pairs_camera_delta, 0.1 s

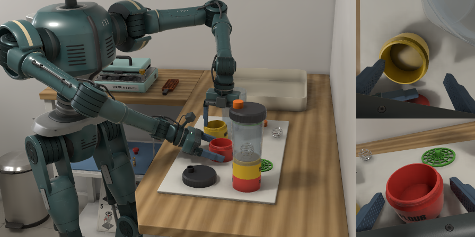R 135 103 1771, 94 34 8, -5 37 -93, 110. L 149 21 1876, -3 93 37, 97 12 -23, 98. Base. Camera 799, -3 -93 -38

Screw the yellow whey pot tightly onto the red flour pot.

R: position x=+3 y=+2 z=+0 rotation rx=+0.1 ry=-0.1 rz=+0.2 | L: position x=+4 y=+14 z=+8 rotation rx=+0.4 ry=+0.6 rz=-1.1 grip=-1 | base forward=+0 left=+0 turn_left=+0.0
